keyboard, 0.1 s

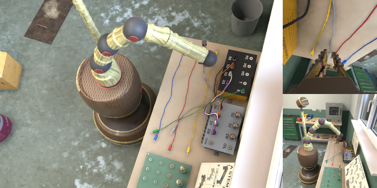R 71 1736 900, -6 87 49, -99 2 -15, 19. Camera 1788, -15 92 37, 99 17 0

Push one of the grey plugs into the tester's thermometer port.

> w1
